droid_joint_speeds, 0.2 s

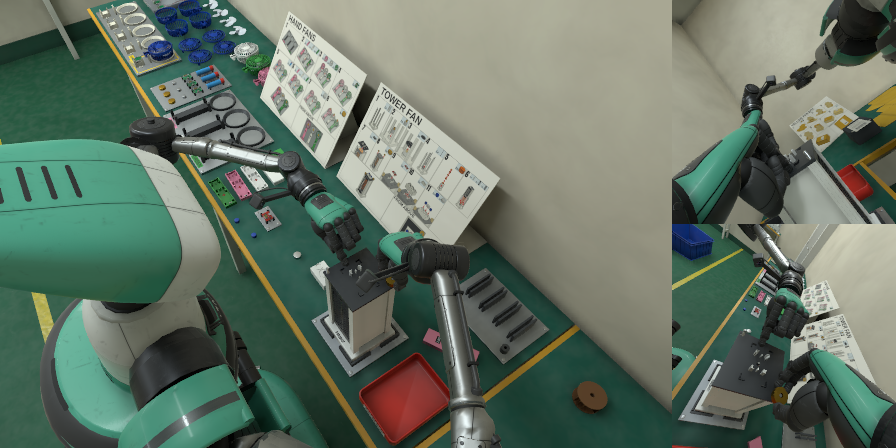R joints 115 58 -100 117 113 -55 -21, 426 -88 250, 0 0 -100, 26 97 0, 16, tips 12 28 124, 24 59 125, 6 59 125, -10 40 61, -21 40 55. L joints 62 62 -66 121 146 -36 -77, 379 -1 241, 1 -71 -71, 2 71 -71, 0, tips 21 -44 80, 17 -48 124, 6 -43 75, -10 -40 66, -22 -39 60. Torso joints 248. Base. Camera 117 -419 985, 31 53 -79, 83 -55 -4

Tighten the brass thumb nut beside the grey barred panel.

[0.48, 0.08, -0.39, 0.57, -1.40, 0.18, 2.69, 0.99, 0.000, 0.000, 0.000, 0.000, 0.000, 0.000, 0.000, 0.000, 0.000, 0.000, 0.000, -0.009, 0.000, 0.005, -0.005, 0.00, 0.00, 0.00, 0.00, 0.00, 0.00, 0.00, 1.00, 0.000, 0.000, 0.000, 0.000, 0.000, 0.000, 0.000, 0.000, 0.000, 0.000, 0.000, 0.000, 0.000, 0.000, 0.000, 0.002, 0.000, 0.000, 0.00]
